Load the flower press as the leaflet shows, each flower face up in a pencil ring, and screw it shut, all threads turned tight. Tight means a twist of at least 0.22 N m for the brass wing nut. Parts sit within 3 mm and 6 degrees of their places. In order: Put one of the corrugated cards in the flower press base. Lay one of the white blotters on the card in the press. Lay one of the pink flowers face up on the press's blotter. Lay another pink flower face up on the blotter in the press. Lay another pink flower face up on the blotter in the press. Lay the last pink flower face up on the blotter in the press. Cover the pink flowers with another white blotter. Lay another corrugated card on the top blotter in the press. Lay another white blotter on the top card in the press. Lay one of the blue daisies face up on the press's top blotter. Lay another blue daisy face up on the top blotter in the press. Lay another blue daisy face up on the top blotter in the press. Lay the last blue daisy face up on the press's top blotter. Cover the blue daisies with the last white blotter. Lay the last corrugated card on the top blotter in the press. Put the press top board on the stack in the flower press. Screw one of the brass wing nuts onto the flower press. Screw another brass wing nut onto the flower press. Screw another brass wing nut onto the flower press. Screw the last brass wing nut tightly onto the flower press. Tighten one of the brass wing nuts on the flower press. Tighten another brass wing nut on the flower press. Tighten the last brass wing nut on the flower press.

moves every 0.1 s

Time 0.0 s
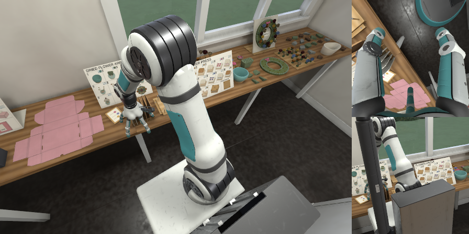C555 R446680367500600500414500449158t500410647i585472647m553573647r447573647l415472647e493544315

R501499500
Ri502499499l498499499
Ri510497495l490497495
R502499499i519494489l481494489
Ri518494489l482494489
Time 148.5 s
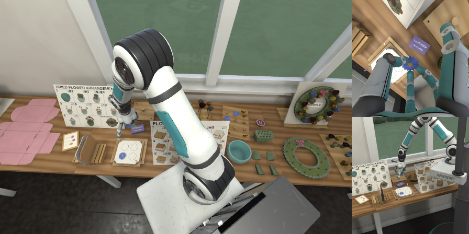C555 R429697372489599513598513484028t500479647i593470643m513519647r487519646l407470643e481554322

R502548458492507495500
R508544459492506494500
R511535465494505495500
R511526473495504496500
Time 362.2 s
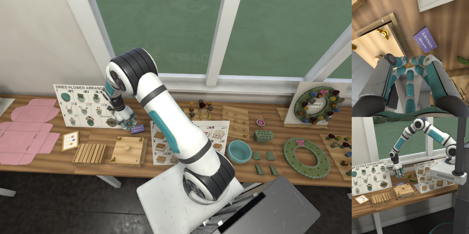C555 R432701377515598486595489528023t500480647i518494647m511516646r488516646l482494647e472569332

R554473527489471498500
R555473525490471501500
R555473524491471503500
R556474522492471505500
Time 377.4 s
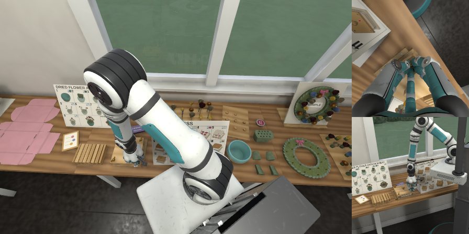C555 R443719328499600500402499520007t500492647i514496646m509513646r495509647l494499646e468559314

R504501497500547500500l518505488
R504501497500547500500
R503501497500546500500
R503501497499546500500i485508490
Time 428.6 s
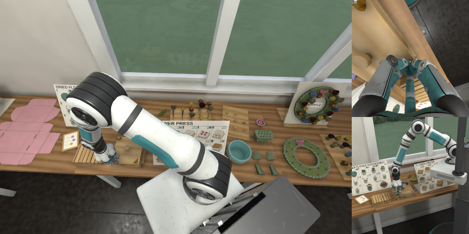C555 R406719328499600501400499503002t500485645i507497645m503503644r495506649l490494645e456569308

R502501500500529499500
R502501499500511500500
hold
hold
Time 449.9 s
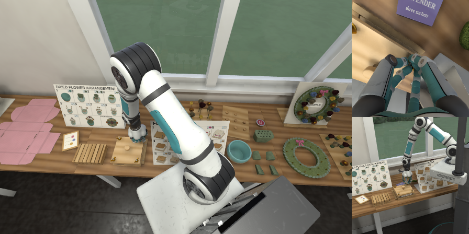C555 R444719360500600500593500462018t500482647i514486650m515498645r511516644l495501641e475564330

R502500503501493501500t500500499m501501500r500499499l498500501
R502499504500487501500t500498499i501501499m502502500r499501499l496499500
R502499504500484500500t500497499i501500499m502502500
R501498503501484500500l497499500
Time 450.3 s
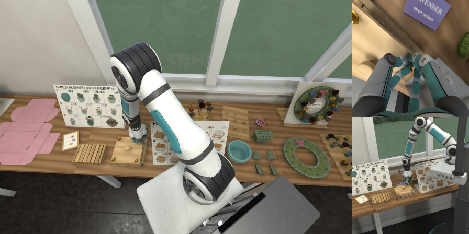C555 R444719360500600500598500480021t500481646i516486649m517500645r510517643l491500642e475564330

R500492502501489500500t500498500i501500500
R500486501t500497500i502500500m500502500r498501500l498499500
R499481498t500494500i507502499m503510501r487504502l492496503
R498479495t500491500i509503498m501517502r481506503l487494504
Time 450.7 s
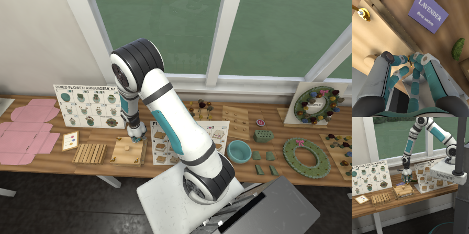C555 R444714360500600500599500486023t500477646i518487648m517503645r506517643l488499642e477561328

R494477489t500490501i511503499m502519502r480508503l485493504
R490475484t500490500i511501499m503517501r483508502l485494502
R487473482t500490500i511499499m504514500r486509501l486494501
R487472481t500489500i511498499m506512500r489509500l487495500
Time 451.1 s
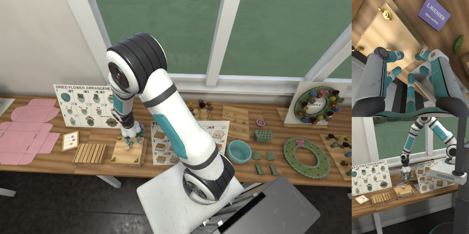C555 R439703353500600501599500486053t500462646i532489646m520526646r482527646l469490646e479554320

R487471482t500489500i511497500m506511500r491509500l487495500
R487472482t500489500i512497500m507511500r492509500l488496500
R487472481r494508500
R488472481t500497500r496505500
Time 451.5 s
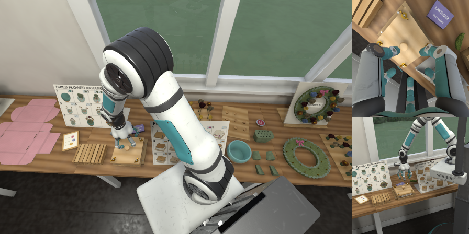C555 R433692347500600501599500487077t500451646i543486646m527537646r474537646l457486646e482547311

R488473482
R488474483t500502500
R489476485
R491479486
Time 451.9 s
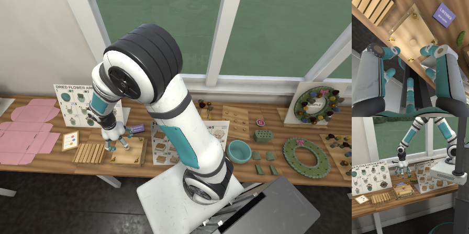C555 R427680339500600501599500487080t500452646i545486646m528538646r472539646l455485646e486543304

R493483489
R495487491
R498493495
hold
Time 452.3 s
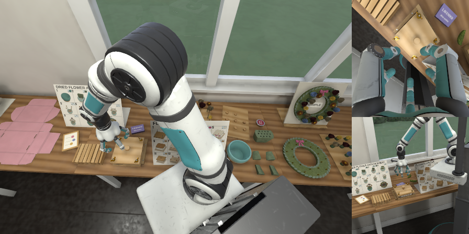C555 R425676336500600501599500487080t500452646i545486646m528538646r472539646l455485646e488541301

R501499500
hold
hold
hold
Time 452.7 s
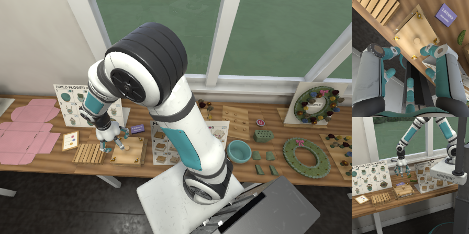C555 R425676336500600500599500487080t500452646i545486646m528538646r472539646l455485646e488541301

hold
hold
hold
hold
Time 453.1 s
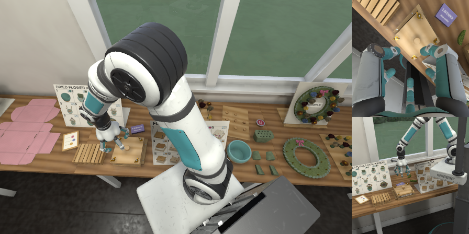C555 R425676336500600500599500487080t500452646i545486646m528538646r472539646l455485646e488541301

done
